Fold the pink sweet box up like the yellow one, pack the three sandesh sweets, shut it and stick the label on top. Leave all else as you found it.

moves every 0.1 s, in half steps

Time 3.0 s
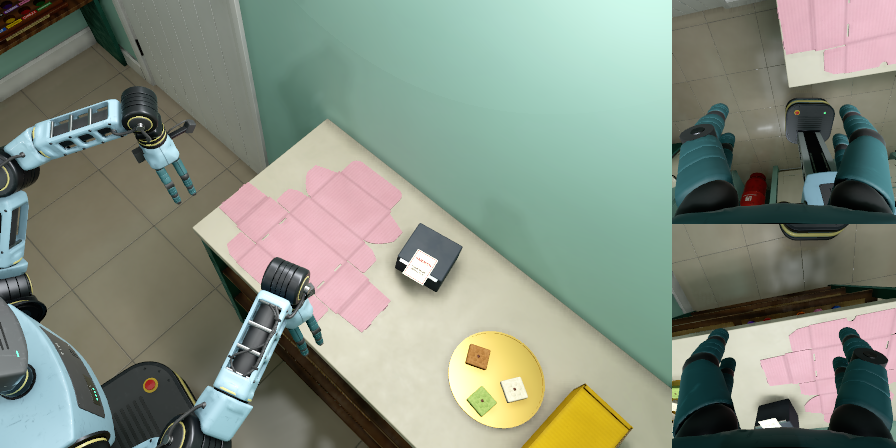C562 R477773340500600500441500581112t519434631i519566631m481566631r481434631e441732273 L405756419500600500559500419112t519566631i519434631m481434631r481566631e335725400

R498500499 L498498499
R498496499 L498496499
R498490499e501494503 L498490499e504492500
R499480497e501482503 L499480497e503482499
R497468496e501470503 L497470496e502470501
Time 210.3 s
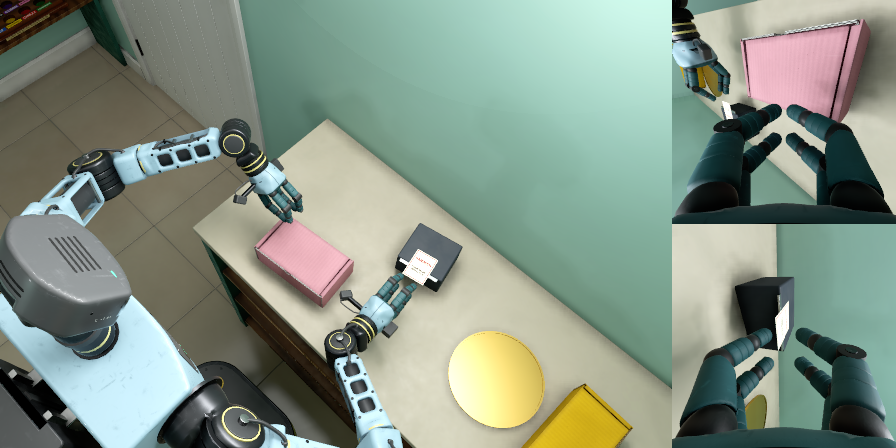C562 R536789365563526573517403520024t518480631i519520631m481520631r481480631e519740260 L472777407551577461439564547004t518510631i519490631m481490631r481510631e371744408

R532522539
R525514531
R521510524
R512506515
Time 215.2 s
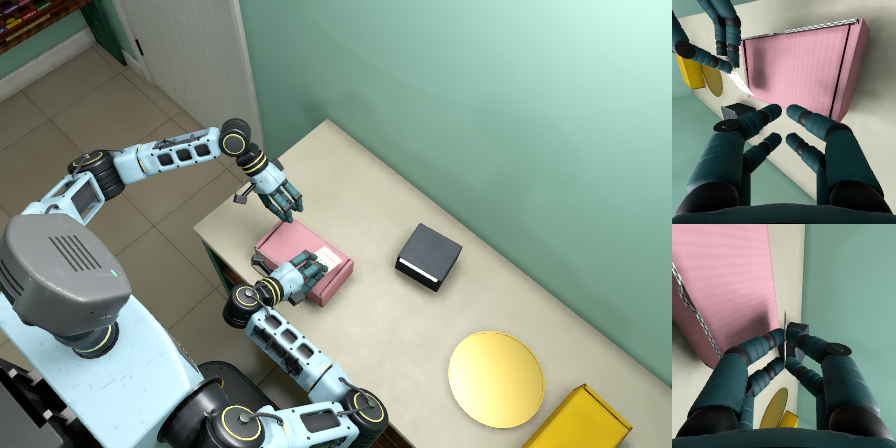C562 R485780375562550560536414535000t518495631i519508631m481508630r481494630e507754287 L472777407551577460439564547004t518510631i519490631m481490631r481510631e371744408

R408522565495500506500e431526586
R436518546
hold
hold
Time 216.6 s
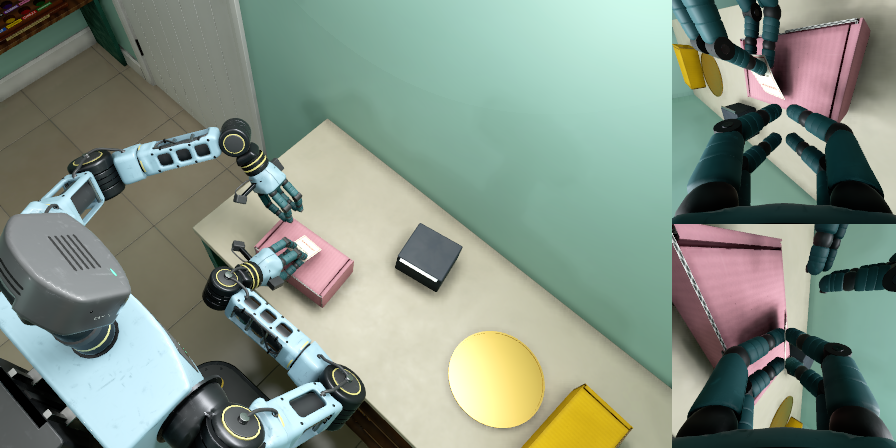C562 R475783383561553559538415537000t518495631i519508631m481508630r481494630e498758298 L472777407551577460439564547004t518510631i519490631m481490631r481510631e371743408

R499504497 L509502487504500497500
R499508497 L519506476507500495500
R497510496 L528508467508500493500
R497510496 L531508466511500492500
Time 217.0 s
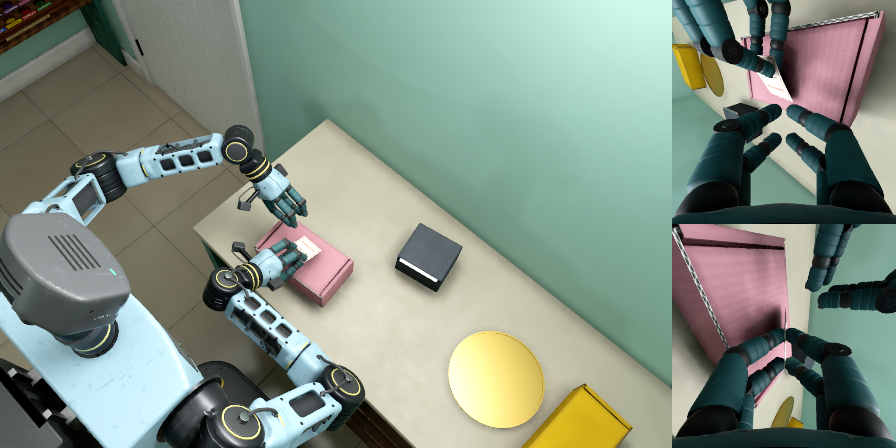C562 R475784382561553559538415537000t518495631i519508631m481508630r481494630e498758298 L476778404553576463441564549004t518510631i519490631m481490631r481510631e372745407

R497510496 L530510468510500494500
R499510497 L528510467510500494500e515506497
R499510497 L529510466508500493500e515506497
R499510497 L530508468509500491500
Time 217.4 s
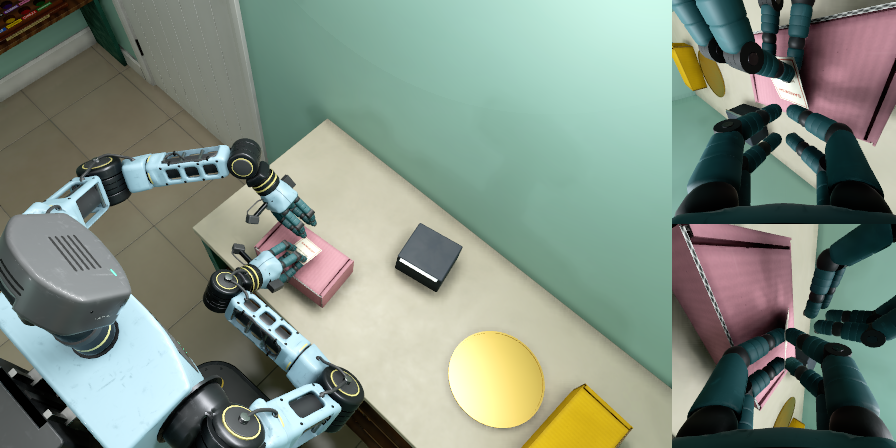C562 R475786382561553559538415537000t518495631i519508631m481508630r481494630e497759298 L481780398556576467444564553004t518510631i519490631m481490631r481510631e374746407

R499512497 L530508468509500491500
R499510497 L527512469508500493500
R499508497 L519532476
Ri500492497r500503499 L509550487504500497500
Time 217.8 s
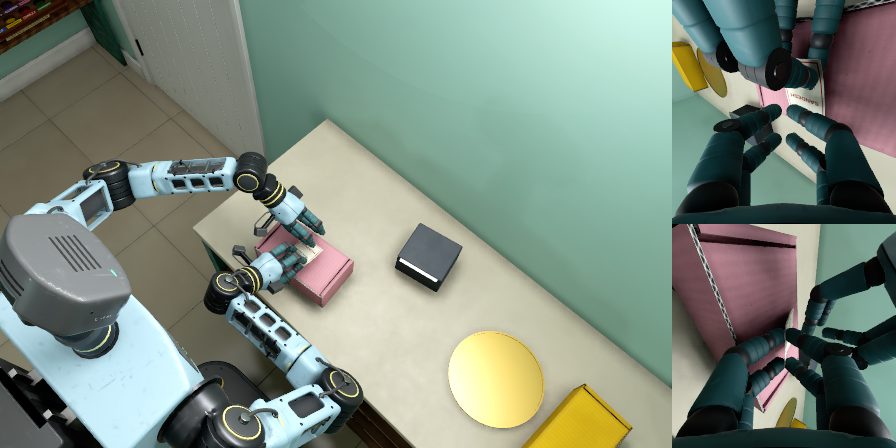C562 R475788382561553559538415537000t518495631i519508631m481508630r481494630e497759297 L485784394558576471446563556004t518510631i519490631m481490631r481510631e377748405

L501552494
L498536499
L498522499
R499498497i500492496m500495498 L498518499
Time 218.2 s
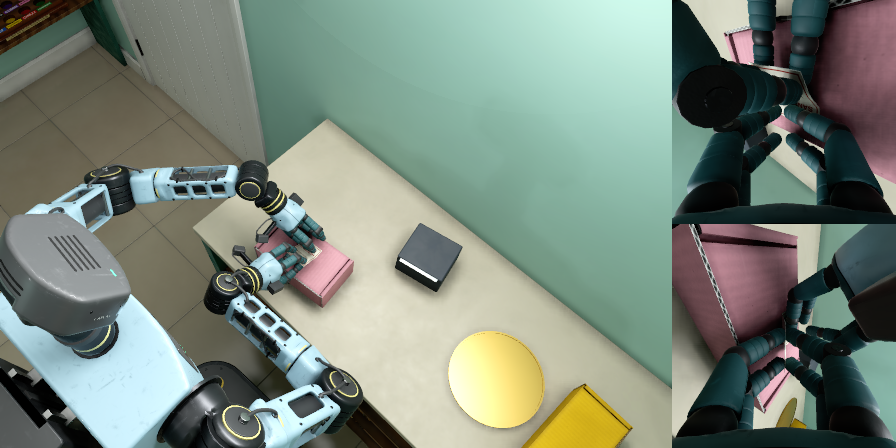C562 R475788382561553559538415537000t518495631i519508631m481507630r481494631e497759297 L485790394559575471447563556000t518506629i519490631m481490631r481510631e377750403

L499516497
Lt500506503
Lt500508504
Lt501510505
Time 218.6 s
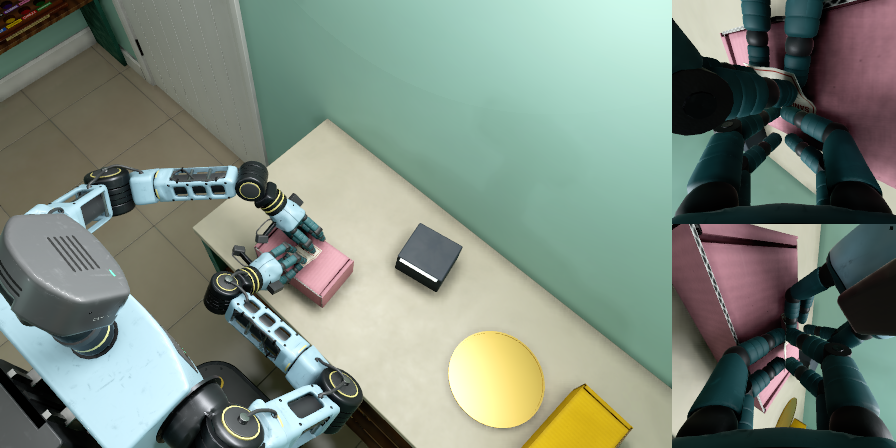C562 R475788382561553559538415537000t518495631i519508631m481507630r481494631e497759297 L485791394559575471446563556000t518504628i519489631m481490631r481509631e377750403

Lt501511505r500502501
Lt501513505
Lt500514505r500501500
Rt500504498i500494497m500497499r500502499 Lt500515505r500501500
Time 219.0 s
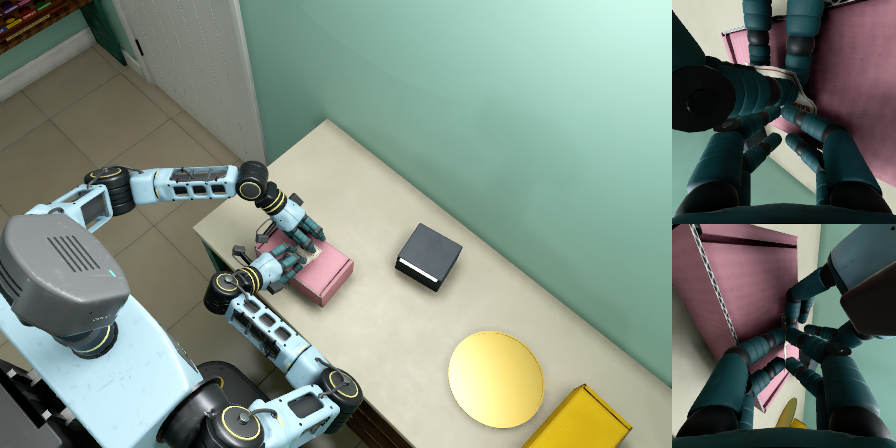C562 R475788382561553559538415537000t518495631i519508631m481508630r481494631e497759297 L485790394559575471446563556000t519504629i519489631m481490631r481510631e377750403

Rt500501499i500498499m500499499r500501499 Lt500516506
R499496497t500499500i500501500m500501500r500499500 Lt500517506
Rt500497500i500503500m500503500r500497500 Lt500518506
Rt500495500i500505500m500505500r500495500 Lt500518506
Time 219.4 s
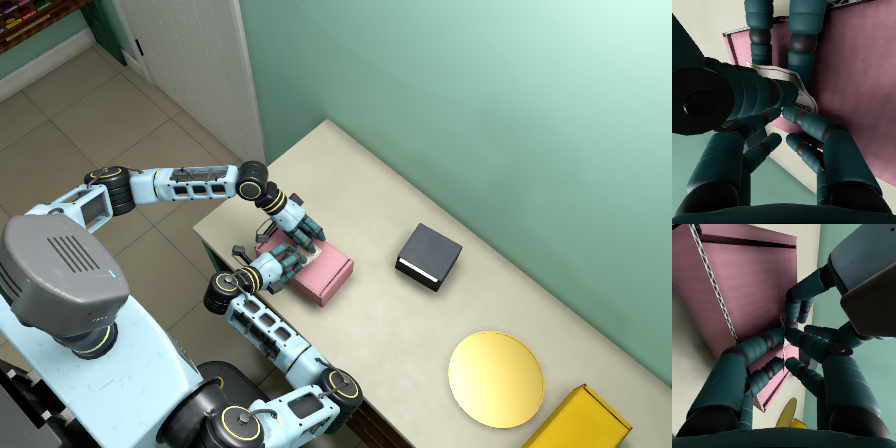C562 R475788382561553559538415537002t518492632i519510631m481509630r481492631e497759297 L485790394559575471446563556000t518505629i519490631m481490631r481510631e377750403

Rt500487499i500510500m500510500r500487500 Lt500519506
Rt500487499i500508500m500507501r500487500 Lt501520506
Rt501489499i500505500r500488500 Lt501521506
Rt501494499 Lt500522506
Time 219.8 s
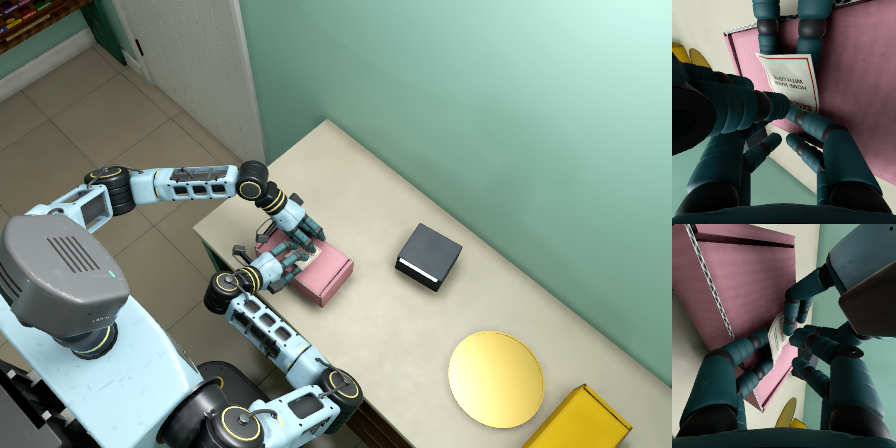C562 R475788382561553559538415536022t518480631i519518631m481517631r481480631e497759297 L485790394559575471446564556000t519506630i519490631m481490631r481510631e377750403

Rt501496499m500501500
Rt500501499i500495498m500495498r500503499 Lt500523506
Rt500509498i500486495m500486495r500513496 Lt500523506
Rt500515496i500477490m500478490r500523491 Lt500524506
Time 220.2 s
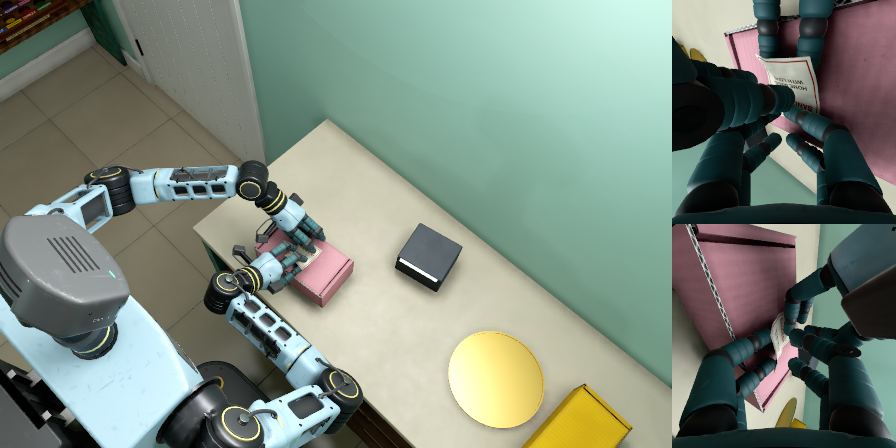C562 R475788382561553559538415537015t519482630i519513629m481512630r481482630e497759297 L485790394559575470446564555001t519507630i519490631m481490631r481510631e377750403

Rt500516494i500477488m500477488r500525489 Lt500525506
Rt500507497i500490495m500491495r500512494
R497496496t500504499i500498500m500495498r500508497 Lt500526506
Rt500501501i500502502m500499501r500503500 Lt500526506
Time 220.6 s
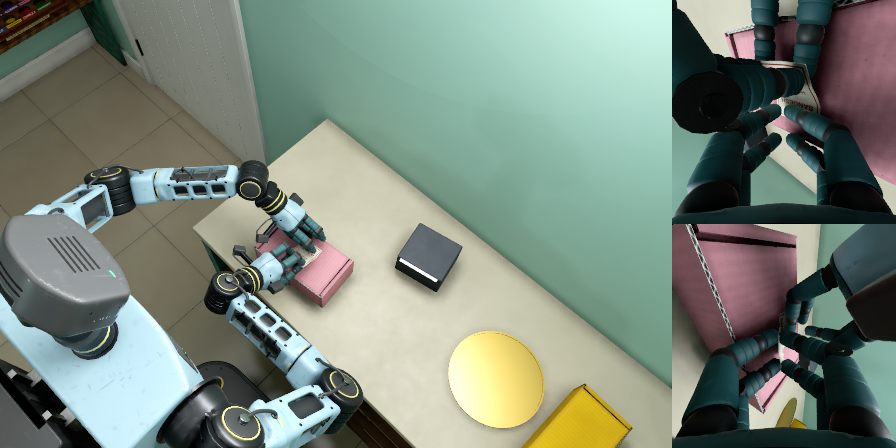C562 R475788382561553559538415537000t519489628i519502626m481503626r481490628e497759297 L485790394559575470446564555002t519507630i519490631m481490631r481510631e377750403

R497494496t500499502i500504503m500501502r500500501 Lt500527505
Rt500497502i500505503m500503502r500498501 Lt500527505
R498496499t500497501i500505503m500504502r500497501 Lt500527505
R500496500i500505502m500505502 Lt500527506
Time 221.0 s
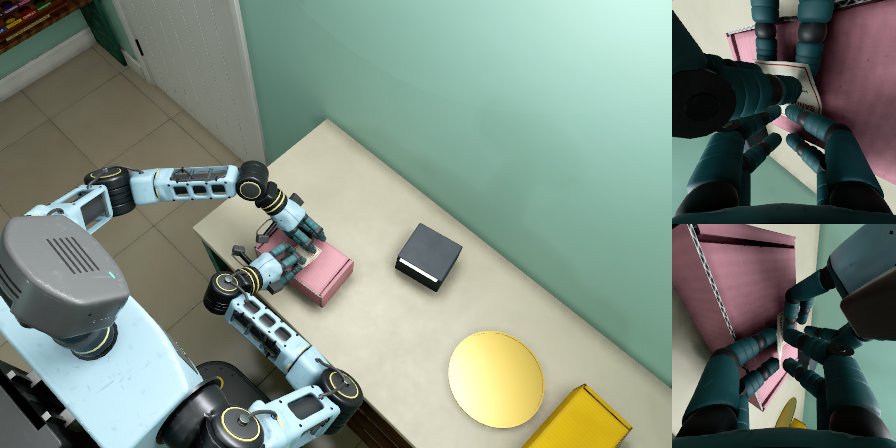C562 R475787382561553559538415537005t519486630i519507629m481507629r481487630e497759297 L486789394559575470447564555003t519509630i519490631m481490631r481510631e377750403

Rt500498500i500504501m500505501r501497500
Ri500504501m500504501r501497500 Lt500528506
R500498500t500499500r501498500
Rm500502501
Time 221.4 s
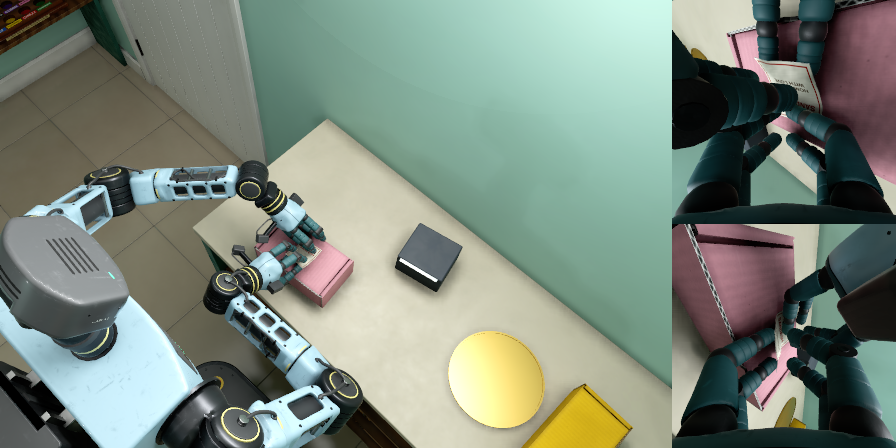C562 R475787382561553559538415537011t519484631i519511630m481511630r481484630e497759297 L486789394559575470447564555003t518509631i519490631m481490631r481510631e377750403

R497498496
R496498495t500499500i500501500r501499500 Lt500528505
R495498493
R493498492i500501500 Lt500529505
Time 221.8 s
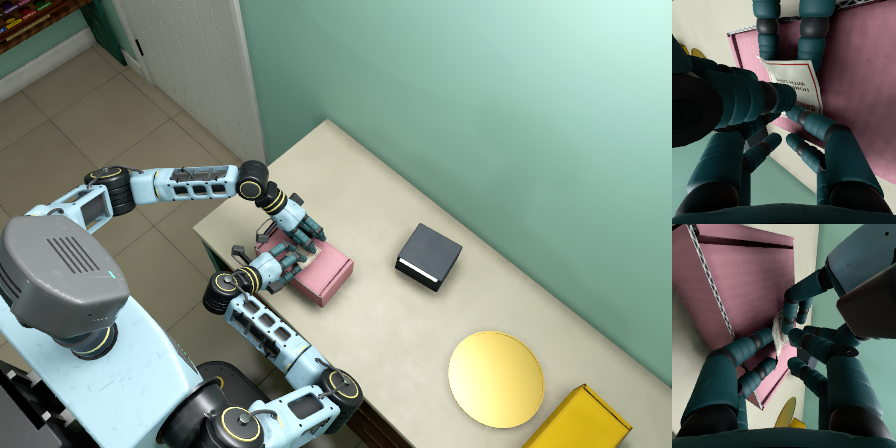C562 R475787382561553559538415537014t519482631i519512630m481512630r481483631e497759297 L486789394559575470447564555003t519509630i519490631m481490631r481510631e377750403

R492498489m500501500
R490498488
R491498486
R489498486 Lt500530506
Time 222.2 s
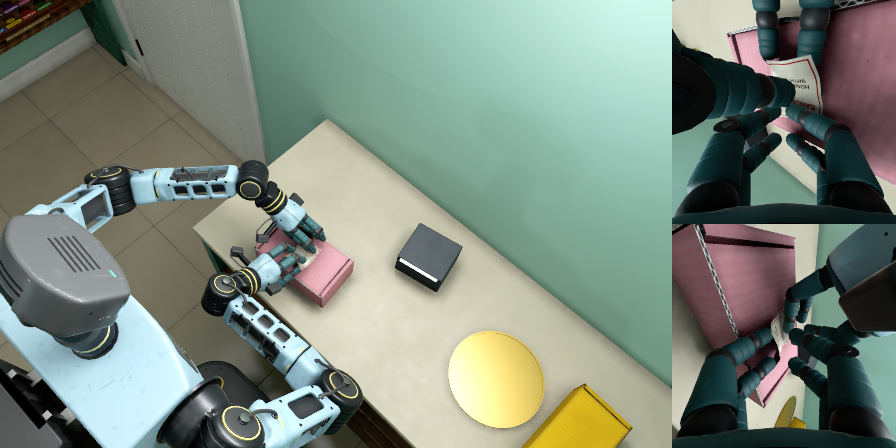C562 R474787381561552559538415536015t519481631i519513630m481512631r481482631e497760297 L486789394559575470446564555003t519509630i519490631m481490631r481510631e377750403

R483498480
R475496469
R458494447e494508490 Lt499530506
R444492430e489512487
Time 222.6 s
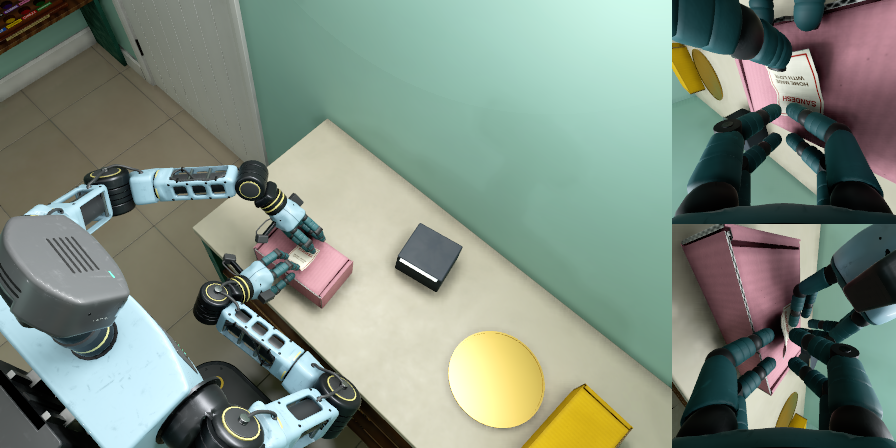C562 R469786375561552559538415536014t519483631i519513630m481512631r481483631e496761296 L485789393559575470446564555004t520510631i519490631m481490631r481510631e377750403

R460496448t500499500i500505500m500506500r500499500 Lt498530505
R480500474i500505501
Lt498529505
hold
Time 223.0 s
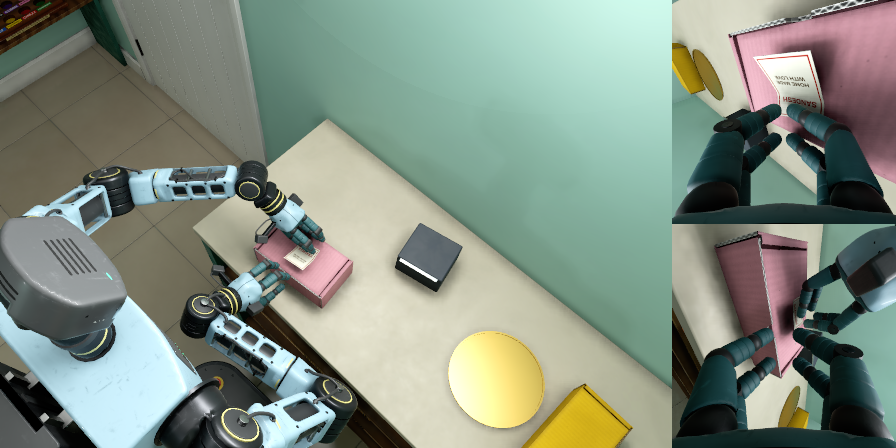C562 R465786369561553559538415536019t519482631i519517631m481518631r481482631e495762294 L485789393559575470447564555004t519510631i519490631m481490631r481510631e377750403

hold
Ri500501500
hold
R504502505
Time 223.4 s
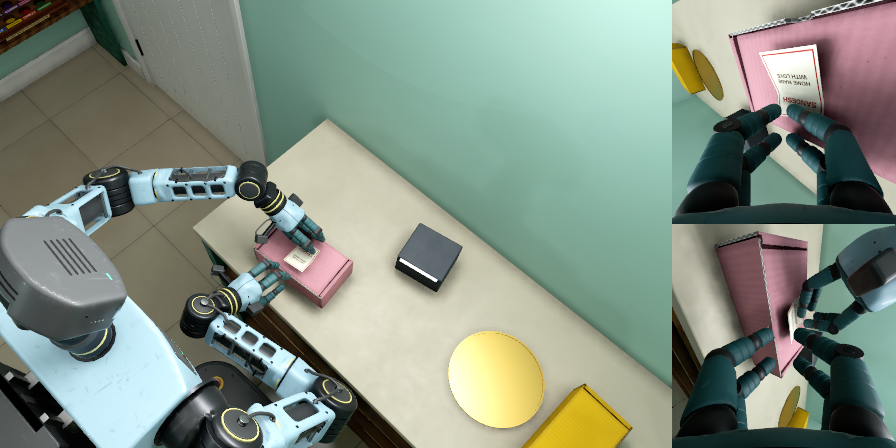C562 R465786369561553559538415536020t519482631i519518631m481518631r481482631e495762294 L485789393559575470446564555004t519510631i519490631m481490631r481510631e377750403

R505502507 Lt498529504
hold
hold
R503502504
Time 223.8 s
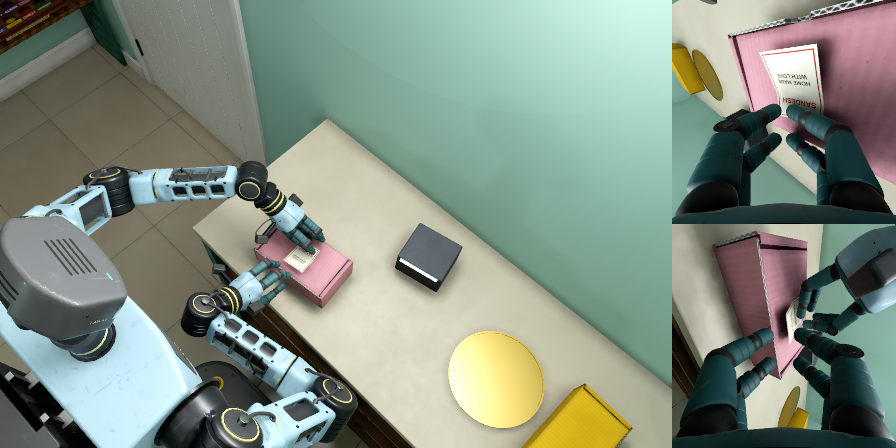C562 R465786370561553559538415537020t519482631i519518631m481518631r481482631e495762294 L485789393559575470446564555004t518510631i519490631m481490631r481510631e377750403

hold
hold
hold
hold
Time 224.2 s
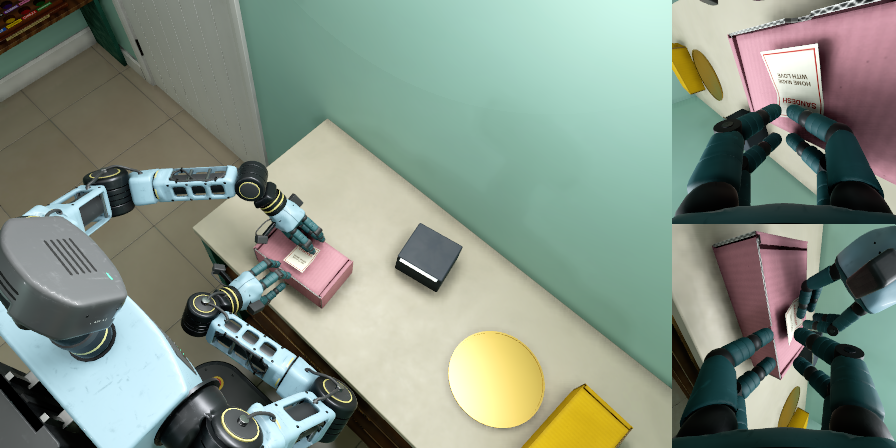C562 R465786370561553559538415536020t519482631i519518631m481518631r481482631e495762294 L485789393559575470446564555004t518510631i519490631m481490631r481510631e377750403

R501512498500494500500 L499500502507496508500t499536503i500495500m500495500r500505500
R498522495500490500500 L496482498513494518500t499537503
R497530494500488500500 L494480495517492527500
R495530493500488500500 L490490493519492532500
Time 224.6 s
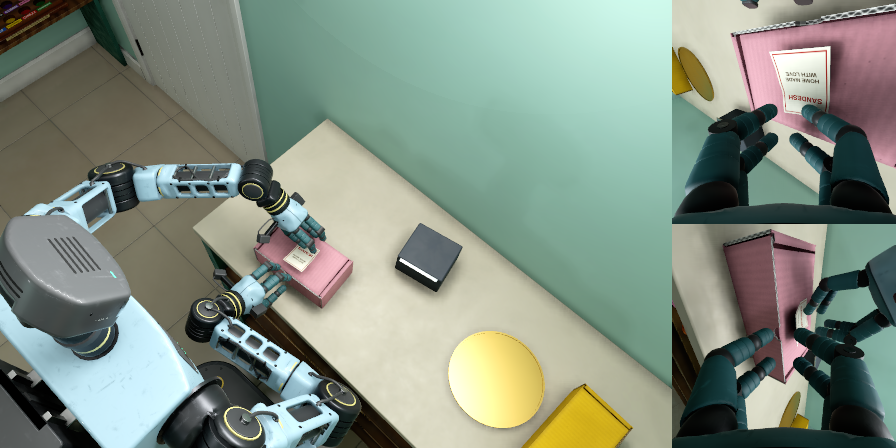C562 R465790369558552562536415538020t519482631i519518631m481518631r481482631e496762292 L485786392551583476438555557027t517529633i519485631m481485631r481515631e380748405

R493530492500488500500 L489500490520492535500t500519501m500499500r500501500
R492532489500488500500 L490506488521492538500t501511501
R496534491500488500500 L493508487521492538500t501505500
R497534492499490502500e510496489 L493506487519492537500t501499500
